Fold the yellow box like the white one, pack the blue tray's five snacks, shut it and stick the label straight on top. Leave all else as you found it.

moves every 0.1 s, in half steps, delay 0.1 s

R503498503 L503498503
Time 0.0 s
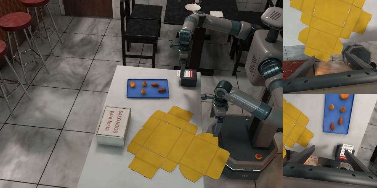C542 R568797628500600500505500600128e600742706 L600799508500600500505500600128e676752474

hold
R503494503
R501490501e499494496 Le497492500
R501482501e500486497
R501478501e499480496 L501498501e500484500
R504474502e499478496 Le501482499
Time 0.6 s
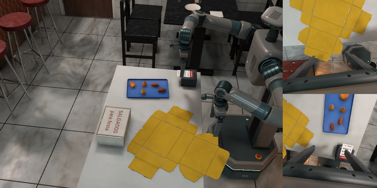C542 R568795628500600500505500600128e600740706 L600799508500600500505500600128e676751474

R503468503e499474496 Le501478499
R503464503e499468496 Le501476499
R503460503e499464496 Le501472499
R501456501e499460496 Le503470497
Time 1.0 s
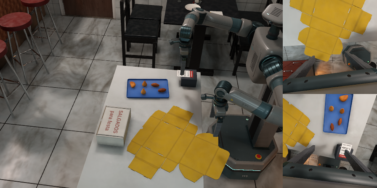C542 R568790628500600500505500600128e600734706 L600800508500600500505500600128e677747473

R503452500e499456496 L504498502e503466497
R503450500e499454496 Le503464497
R504448502e499450496 Le501460499
R503446503e499448496 Le501458499
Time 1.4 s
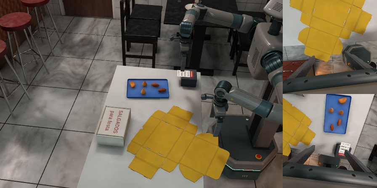C542 R568782628500600500505500600128e600726706 L600800508500600500505500600128e678742473

R503444503e502446496 Le500454500
R503442503e500448494 Le500458500
R503440503e500448494 Le497456500
R501440501e500448494 Le497454500
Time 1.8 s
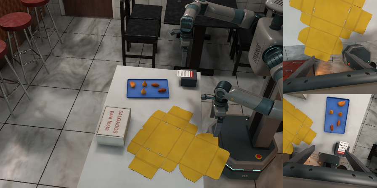C542 R568773628500600500505500600128e600719706 L600800508500600500505500600128e678736473

R501440501e500448494 Le496454501
R503444503e500450494 Le496456501
R503444503e500452494 Le494456500
R503450503e499454496 Le493456501
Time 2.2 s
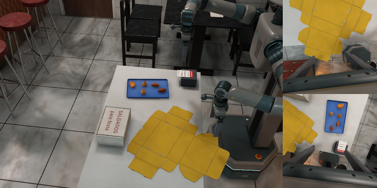C542 R568762628500600500505500600128e600707706 L600800508500600500505500600128e678727473

R503450503e499454496 Le491452503
R504452502e499454496 Le490452501
R503454503e499456496 Le489450503
R503458503e499458496 Le489450503
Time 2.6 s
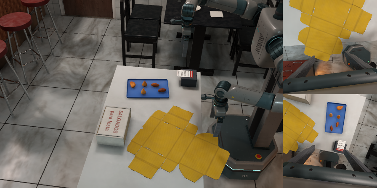C542 R568755628500600500505500600128e600701706 L600800508500600500505500600128e677721473

R503464503e499464496 Le489454503
R503468503e499470496 Le489462503
R503472500e497476494 L501494501e489470503
R501476501e497480494 Le490476504
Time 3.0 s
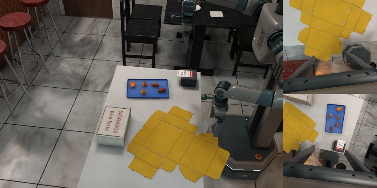C542 R568748628500600500505500600128e600693706 L600800508500600500505500600128e676713473

R503480500e499484493
R503486503
hold
hold
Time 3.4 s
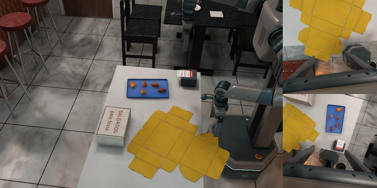C542 R568745628500600500505500600128e600690706 L600800508500600500505500600128e675711473

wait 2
R504498502
R506502500499500499500
R511506495495502494500
R519514491489504491500
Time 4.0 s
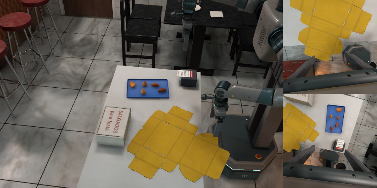C542 R569745628501600500505500600128e600691706 L600800508500600500505500600128e676711473

R526518484485508487500e495524510
R535524478481510482500e495528515
R542526474478512477500e495536518
R550530469473516471500e494548522
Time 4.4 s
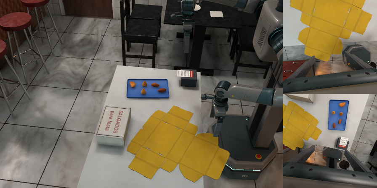C542 R573749624509599491510508599128e599696709 L600799508500600500505500600128e675711473

R558528462470520465500e495558527
R562524458467524459500e498564532
R566518454465526454500e499572534
R568510452462530448500e500576535
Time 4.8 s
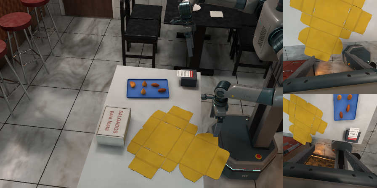C542 R581754619524594475522520595128e599703713 L600799508500600500505500600128e675710473

R568500452461536441500e504582543
R564488454461540435500e509590544
R555476456461544427500e516596551
R544464462463548420500e520602550
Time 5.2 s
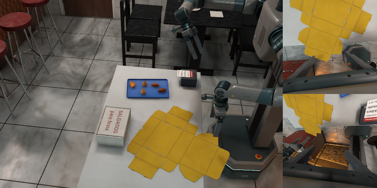C542 R592755610544574449549528583128e599716721 L600800508500600500505500600128e675711473

R528456468464550413500e528604556
R509450480466552406500e535608558
R486450491469554400500e542610556
R463456507471554393500e551612559
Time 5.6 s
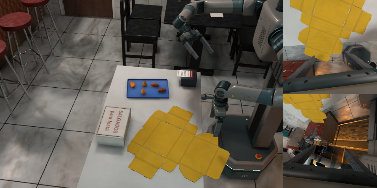C542 R597747604552529419583505555128e605737733 L600799508500600500505500600128e676711473

R440468521475554386500e559612560
R418486539477554379500e568610560
R402512554480554373500e576606560
R393542571481552369500e584602563
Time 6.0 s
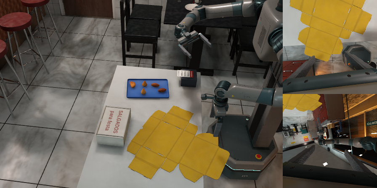C542 R586742607528489405582452530128e616755744 L600799508500600500505500600128e676711473

R389576586483550365500e590594561
R391610595484548361500e593586558
R400638600487548361500e590570555
R414660601491546365500e581554550
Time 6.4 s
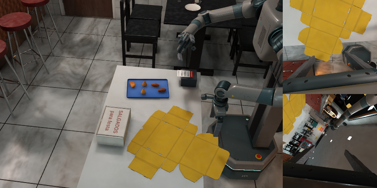C542 R569753619488475404538409519128e628766753 L600799508500600500505500600128e676711473

R431668593495544373500e565534543
R447660578502538383500
R461640561510534397500
R470614547517528413500
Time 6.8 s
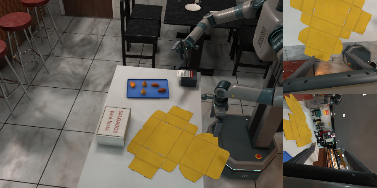C542 R555784636449502414461411522128e640772762 L600799508500600500505500600128e675711473

R478590538522524424500
R484568532529520434500
R492550529533516442500
R499534531535514447500e444432490
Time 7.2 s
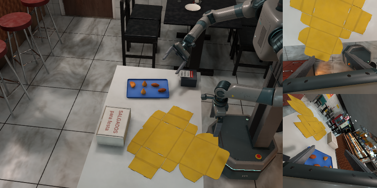C542 R551799642445532423430431520128e637768763 L600799508500600500505500600128e675711473

R508524534537512452500e444430487
R517516539537510454500e448430486
R523508545538508459500e449424487
R531502550538508461500e454424486
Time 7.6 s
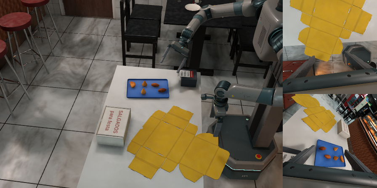C542 R551805648456566439413453513128e626753761 L600799508500600500505500600128e675711473

R537496553538508464500e458426485
R542492556538506464500
R544488558538506467500
R545486559536504468500
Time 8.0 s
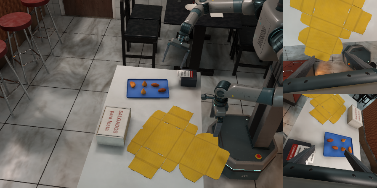C542 R556804656468583455406468509128e621744760 L600799508500600500505500600128e675711473

R546482561535504473500
R545480559533502474500e478444488
R544478555530502477500e478444485
R541478552529502478500
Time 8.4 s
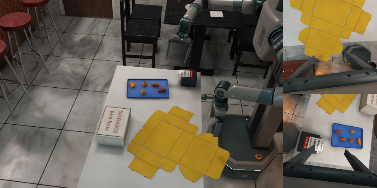C542 R564802666482595474402483507128e617734758 L600800508500600500505500600128e675711473

R537476548526502481500
R534478545523500484500
R530478538520500486500
R526482533517500489500
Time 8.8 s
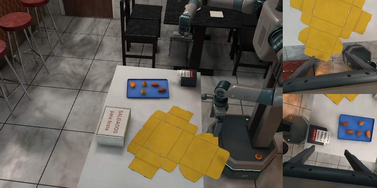C542 R571798675494599491400495506128e615725756 L600799508500600500505500600128e676711473

R522484526513500490500
R515486519510500493500
R510490513
hold
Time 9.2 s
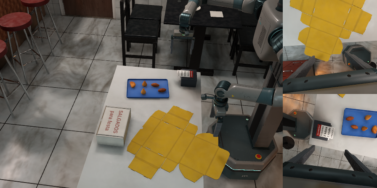C542 R574796679499600498400499506128e614723755 L600799508500600500505500600128e676711473

R504498504
hold
hold
hold
hold
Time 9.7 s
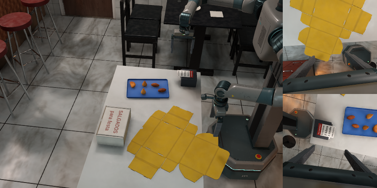C542 R574795679500600500400500506128e614723755 L600799508500600500505500600128e676711473

hold
R503498503
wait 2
R496514476500500500460 L507502540500500500460
R489532447500500500460 L512506580500500500460e462494509
R480552412501500499460e454530411 L516512625500498500460e440500515
R473564396500500500460e451534395 L520516649500498500460e417504523
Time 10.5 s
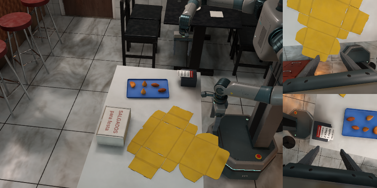C542 R573800672500600500400500506088e610726748 L601800518500600500505500600075e671710474

R473562396501500501460 L522518666500498500466
R480554412500500503460 L525518675
R489532445499500501460 L523516673
R496514476499500501460 L523516673501498501500e353490581
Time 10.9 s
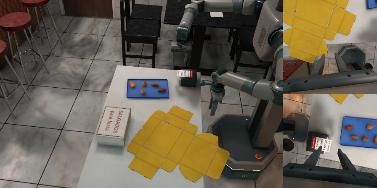C542 R568809656501600501400500506048e604731733 L605804546500600499504501600041e651709481

R502502496499500501472 L523516673e347492598
L523516673e348500610
L522516672503498500500e352508629
L523518670e360516640
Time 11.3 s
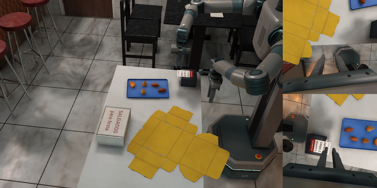C542 R568810655500600500400500506020e604731732 L608807576500600499503501600041e625709499

L523518670e370522653
L523516670501498499500e382526664
R503498503 L522516672e396530672
L522516672e411532677
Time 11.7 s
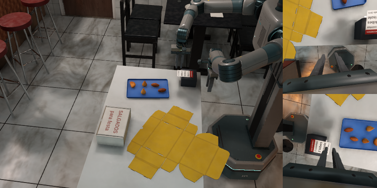C542 R568810655500600500400500506020e604731732 L611811605500600499501501600041e604712527

L523518670501498501500e430538679
L522518666e446536670
L521516651e463534653
L518512624e478526625
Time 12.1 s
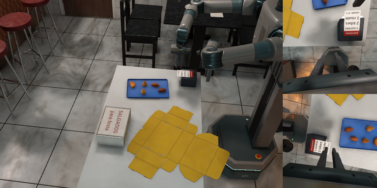C542 R568810655500600500400500506020e604731732 L614814630500600499501501600041e594717551

L513506578
L506502536
hold
hold
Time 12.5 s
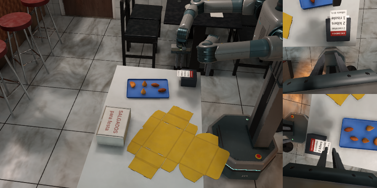C542 R568810656500600500400500506020e604731732 L616815644500600499501501600041e591720568

hold
L501498499500498500500
hold
L503498500 B500499501
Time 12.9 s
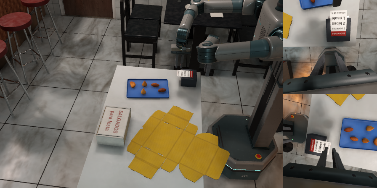C542 R568810655500600500400500506020e604731732 L616815644500600500500500600041e591720568

B500495504
B501489508
B502483512
B503478516
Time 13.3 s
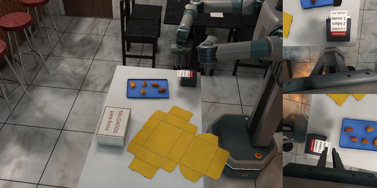C542 R568810655500600500400500504020e603731733 L616815644500600500498500600041e592720568

B503472520
B504466524
B504461528
B505457532
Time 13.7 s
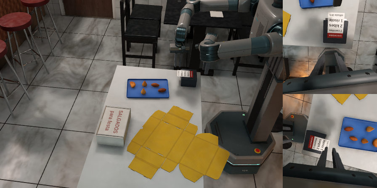C542 R566810659500600500400500498020e597731737 L615815650500600500492500600041e595720573

B506452535
B507447538
B507443541
B508439544
